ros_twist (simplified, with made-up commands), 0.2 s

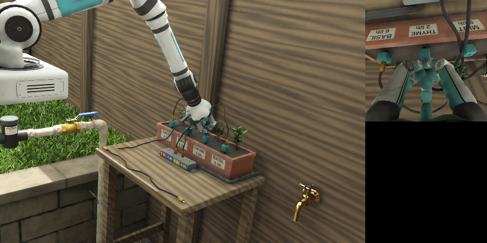R 780 -78 959, 59 0 -81, 69 51 51, 13, tips 0 -16 148, 11 -14 146, 6 3 135, 13 -17 93, -4 -6 135. Camera -270 -1042 1432, 65 69 -31, 75 -66 10

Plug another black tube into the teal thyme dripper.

twist: {linear: {x: -0.003, y: 0.001, z: -0.013}, angular: {x: 0.00, y: 0.00, z: 0.00}}
gripper: {position: 0.014}
thumb: {thumb_x: 0.000, thumb_y: -0.006, thumb_z: 0.001}
index: {index_x: 0.045, index_y: 0.024, index_z: 0.020}
middle: {middle_x: 0.000, middle_y: 0.000, middle_z: 0.000}
ring: {ring_x: 0.000, ring_y: 0.000, ring_z: 0.000}
little: {little_x: 0.000, little_y: 0.000, little_z: 0.000}
